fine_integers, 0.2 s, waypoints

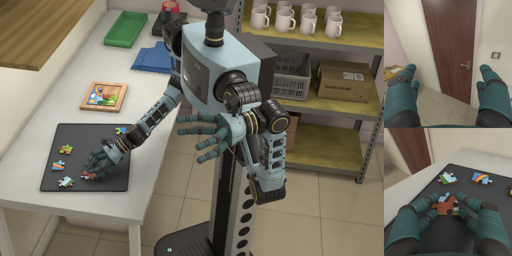R 457 -169 32, 87 5 -49, 6 -100 0, 27, tips 19 -22 130, 19 21 130, -19 28 131, -19 -28 131. L 361 471 627, 99 -8 -7, -9 -99 -12, 112, tips 19 66 131, 19 -66 131, -19 -66 131, -19 66 131. Base. Camera 802 1316 1381, -37 -71 -60, -90 43 4
45678,-16933,3158,-26831,-824,-15716,2737,1857,-2223,13006,1857,2134,12987,-1857,2798,13076,-1857,-2843,13091,36062,47118,62682,-22680,2297,-21222,11170,1857,6611,13104,1857,-6614,13101,-1857,-6614,13101,-1857,6614,13101,0,0,0

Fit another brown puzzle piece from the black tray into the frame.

45668,-17022,4129,-26852,-836,-15708,2336,1857,-2523,13106,1857,2534,13087,-1857,2497,13076,-1857,-2543,13091,36116,47100,62682,-22683,2305,-21210,11170,1857,6612,13103,1857,-6616,13100,-1857,-6616,13100,-1857,6616,13100,-2,-9,0
